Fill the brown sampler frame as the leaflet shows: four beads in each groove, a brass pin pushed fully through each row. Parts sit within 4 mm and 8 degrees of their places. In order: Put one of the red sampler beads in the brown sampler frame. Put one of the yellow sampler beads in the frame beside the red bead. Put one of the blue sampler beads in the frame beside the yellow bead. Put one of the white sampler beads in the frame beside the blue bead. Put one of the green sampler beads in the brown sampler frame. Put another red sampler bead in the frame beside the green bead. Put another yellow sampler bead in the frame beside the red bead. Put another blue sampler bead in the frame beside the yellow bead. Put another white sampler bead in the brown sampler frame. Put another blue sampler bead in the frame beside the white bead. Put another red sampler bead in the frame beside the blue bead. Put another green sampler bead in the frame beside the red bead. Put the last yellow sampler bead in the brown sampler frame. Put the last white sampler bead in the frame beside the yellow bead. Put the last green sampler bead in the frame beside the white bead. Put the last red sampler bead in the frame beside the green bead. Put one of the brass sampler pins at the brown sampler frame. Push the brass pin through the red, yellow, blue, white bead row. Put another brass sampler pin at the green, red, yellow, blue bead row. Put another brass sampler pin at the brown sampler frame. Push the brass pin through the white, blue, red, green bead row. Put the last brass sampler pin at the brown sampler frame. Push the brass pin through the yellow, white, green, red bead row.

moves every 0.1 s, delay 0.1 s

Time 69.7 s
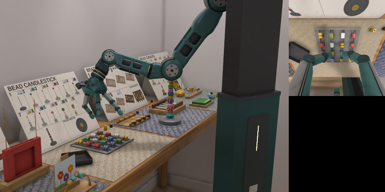C513 R454611628506600496586497552092t500477652i521512653m400558634e531563641

R503517480
R504522473
R506526468
R506527467
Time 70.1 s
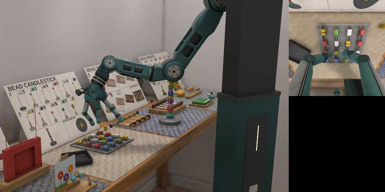C513 R455619618507600496586496552092t500477652i521512653m400558634e532564636

R505523472
R503518478500500501500
R502511486
R502506492
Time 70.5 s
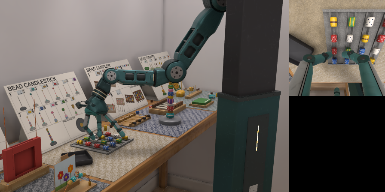C513 R457628608506600497586496552092t500477652i521512653m400558634e533564632

hold
hold
hold
hold
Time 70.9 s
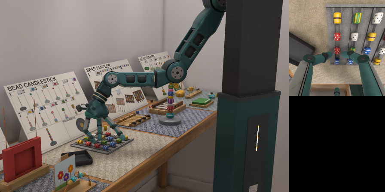C513 R457630606506600496586497552092t500477652i521512653m400558634e533564632

hold
R499505501
R499511501
R500512501
R500510501500499500500
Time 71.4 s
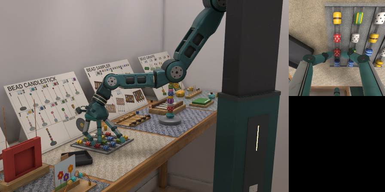C513 R457633606506600496586497552092t500477652i521512653m400558634e532564632

R500508500
R500505500
hold
R500501500
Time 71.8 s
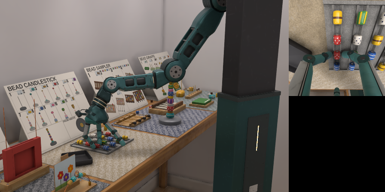C513 R457636606506600496585497552092t500477652i521512653m400558634e532563631

hold
hold
Rt500505500i497498500
hold
Ri497498500
